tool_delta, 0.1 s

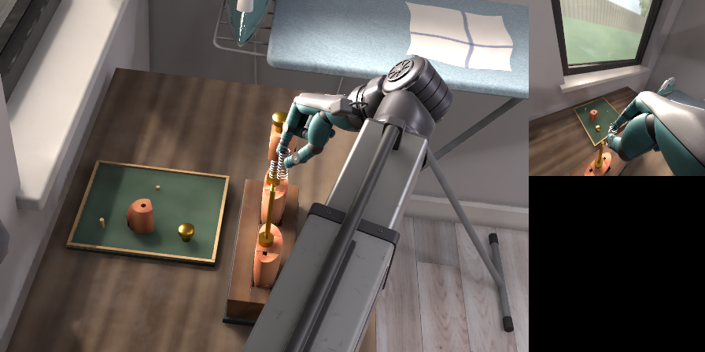R 99 743 826, -41 89 -18, -44 -2 90, 0, tips 16 37 121, 16 62 122, 7 33 70, -8 28 65, -17 31 56. Base. Camera 1053, 6 69 72, 100 -9 0

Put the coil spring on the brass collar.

R507498508498501499500t502512496i501493498m500500500r500500499l501499501
